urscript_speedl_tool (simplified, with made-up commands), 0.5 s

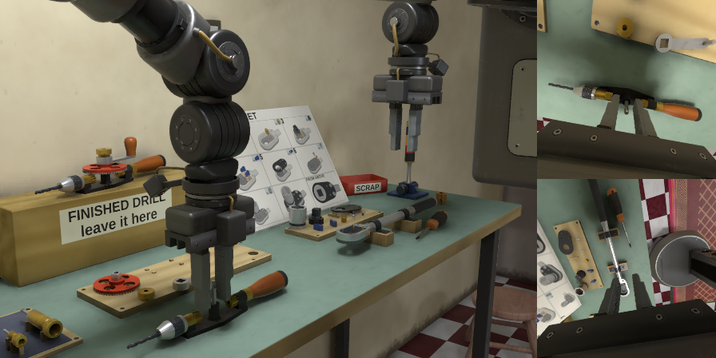R 241 144 999, 0 100 0, 75 0 -66, 22. L -70 290 675, 0 100 0, 65 0 76, 25. Camera 1033, 0 20 98, 100 0 0

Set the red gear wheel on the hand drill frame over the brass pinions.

right: speedl(in_tool([0.000, 0.000, 0.000, 0.00, 0.00, 0.00]), a=5)
right: rq_move(205)
left: speedl(in_tool([0.117, -0.017, -0.091, 0.00, 0.00, -0.32]), a=5)
left: rq_move(204)
